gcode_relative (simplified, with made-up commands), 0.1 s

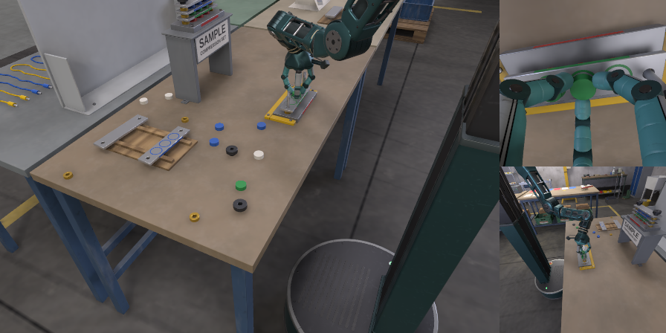R 390 -268 858, 0 0 -100, 64 77 0, 25, tips 0 -21 152, 18 10 153, -18 10 153. Base. Camera 45 763 1442, 35 -68 -65, -90 -45 -2

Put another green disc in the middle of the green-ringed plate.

G91 G1 X0.0 Y0.0 Z0.0 A0.0 B0.0 C0.0 S9.8
M100 (thumb) 0.0 -1.0 1.0
M100 (index) 3.0 1.0 2.0
M100 (middle) -2.0 1.0 2.0
